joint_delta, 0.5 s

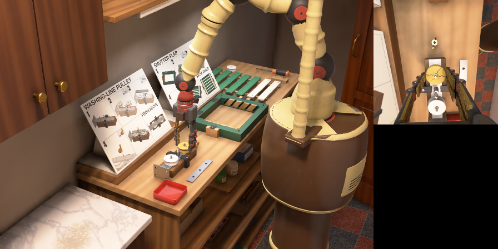R joints -32 21 43 94 0 21 -71, 451 261 75, 0 0 -100, -97 -22 0, 54. Torso joints 408. Base. Camera -740 1576 1148, 58 -65 -49, -74 -67 1

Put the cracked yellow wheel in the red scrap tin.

R482453480525500543518482 B500500500
